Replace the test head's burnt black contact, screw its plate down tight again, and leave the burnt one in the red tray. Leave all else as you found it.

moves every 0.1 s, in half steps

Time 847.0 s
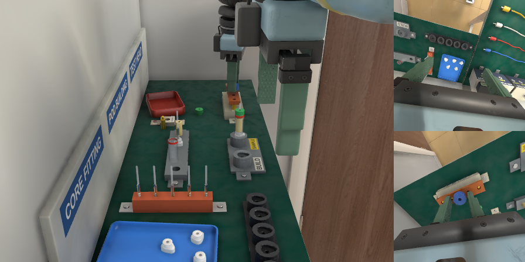C527 R519587476500600500470500405036e589515504 L519548348500600499501499400110e547509278

R500502500500612500500
R500500500500610500500
R500500500500610500500
R500500498500610500500e500496500
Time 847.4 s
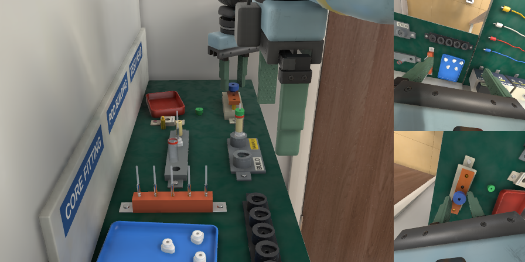C527 R519587476500600500409500458036e589517503 L519548348500600499501499400110e547509278

R502500500500612500500
R500498500500612500500
R500502500500610500500
R500500500500610500500
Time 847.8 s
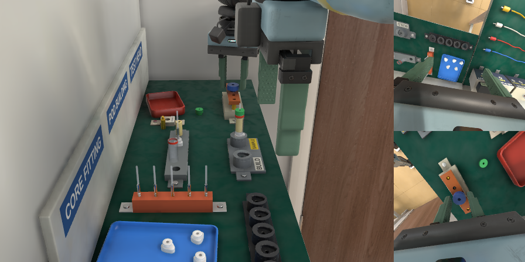C527 R519587476500600500408500538036e589517503 L519548348500600499501499400110e547509278

R500500500500610500500
R500498500500612500500
R500500500500610500500
R500500500500610500500e500498502
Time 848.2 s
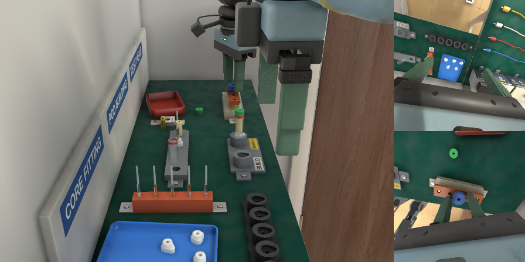C527 R519587476500600500466500594036e590518503 L519548348500600499501499400110e547509278

R500500498500612500500
R500500500500612500500
R500500500500610500500
R500500500500610500500
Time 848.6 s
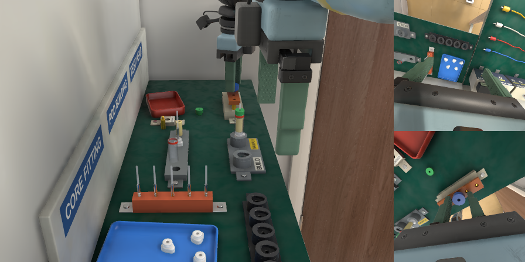C527 R519587476500600500546500589036e590518503 L519548348500600499501499400110e547509278

R500500500500610500500
R500500500500612498500
R500500500500612498500e498500498
R500500500502610500500
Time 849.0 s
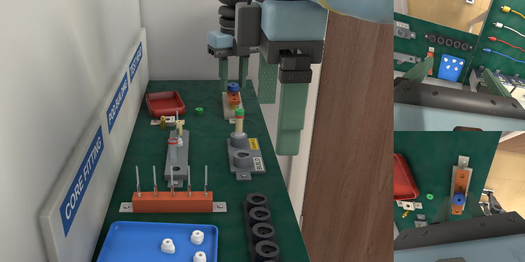C527 R519587476500600499597500526036e590519503 L519548348500600499501499400110e547509278

R500500500502610500500
R500502500500610500500
R500500500500612500500
R500500500500604500500
